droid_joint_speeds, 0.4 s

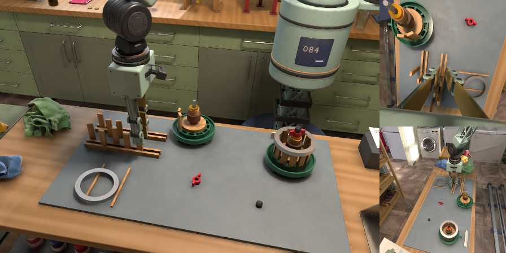R joints 40 57 91 0 32 52, 686 -549 89, 0 0 -100, 100 -4 0, 22. Torso joints 149. Camera 1368 -293 687, -77 -12 -62, -17 99 1

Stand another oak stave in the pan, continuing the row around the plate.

[0.00, 0.00, 0.00, 0.00, 0.00, 0.00, 1.00, 0.000]
